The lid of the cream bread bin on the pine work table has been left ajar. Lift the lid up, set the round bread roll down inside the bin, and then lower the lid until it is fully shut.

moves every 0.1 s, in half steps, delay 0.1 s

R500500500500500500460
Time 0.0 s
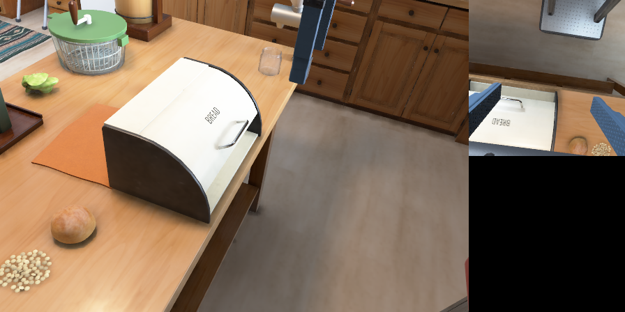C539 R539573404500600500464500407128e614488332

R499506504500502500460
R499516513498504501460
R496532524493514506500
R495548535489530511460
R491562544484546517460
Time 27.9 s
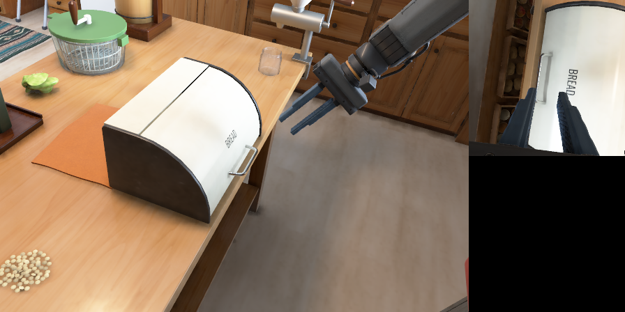C539 R544632443436577497426440529030e609501375

hold
hold
hold
hold
hold
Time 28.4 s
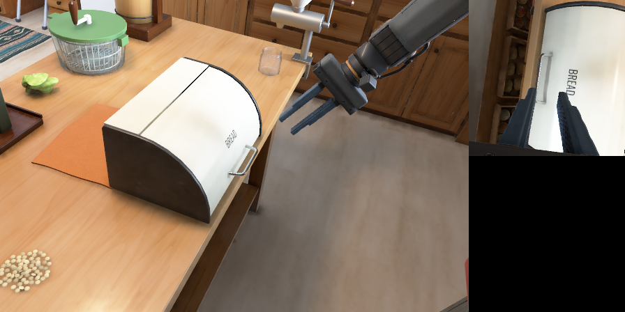C539 R544632443436577497426440529030e609501375

hold
hold
hold
hold
hold
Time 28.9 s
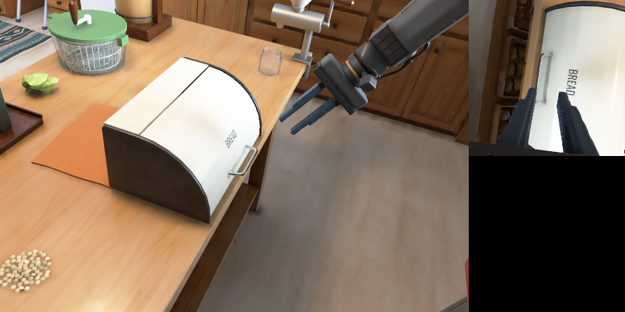C539 R544632443436577497426440529030e609501375

done
